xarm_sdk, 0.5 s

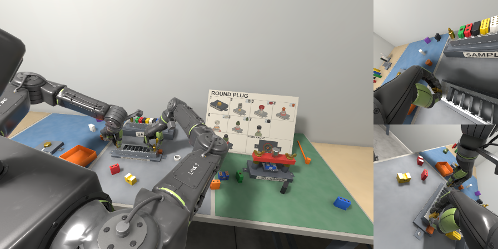R 514 40 946, -1 0 -100, -40 92 0, 8, tips 15 34 124, 24 56 125, 7 57 125, -10 40 62, -21 39 56. L 470 208 946, 1 0 -100, -45 -89 0, 7, tips 15 -37 124, 24 -57 125, 7 -60 124, -10 -43 56, -22 -42 50. Base. Camera -27 -326 1463, 79 31 -52, 37 -93 2
right.set_servo_cartesian([514.4, 39.5, 946.4, -179.9, -0.4, -156.4])
right.set_gripper_position(72)
right.move_thumb(15.2, 33.8, 123.9)
right.move_index(23.6, 56.4, 125.5)
right.move_middle(6.7, 57.5, 125.0)
right.move_ring(-9.7, 40.0, 62.4)
right.move_little(-20.9, 39.5, 56.2)
left.set_servo_cartesian([469.7, 207.7, 945.6, -179.8, -0.2, -26.9])
left.set_gripper_position(60)
left.move_thumb(15.3, -36.6, 123.9)
left.move_index(23.5, -57.0, 124.7)
left.move_middle(6.7, -59.8, 124.4)
left.move_ring(-9.9, -43.4, 55.7)
left.move_little(-21.9, -41.8, 50.4)
base.move(0.0, 0.0, 0.0)

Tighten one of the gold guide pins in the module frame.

right.set_servo_cartesian([515.0, 39.3, 946.9, -180.0, -0.4, -204.8])
right.set_gripper_position(0)
right.move_thumb(16.2, 45.7, 120.2)
right.move_index(22.6, 50.0, 123.0)
right.move_middle(5.6, 50.0, 122.2)
right.move_ring(-9.7, 40.0, 58.4)
right.move_little(-20.7, 39.9, 52.6)
left.set_servo_cartesian([470.2, 206.0, 944.4, -179.8, -0.4, -75.5])
left.set_gripper_position(0)
left.move_thumb(17.1, -48.9, 119.8)
left.move_index(22.8, -51.5, 122.7)
left.move_middle(6.1, -51.7, 120.7)
left.move_ring(-10.0, -43.7, 55.5)
left.move_little(-21.2, -41.0, 51.1)
base.move(-0.1, 0.0, 0.0)
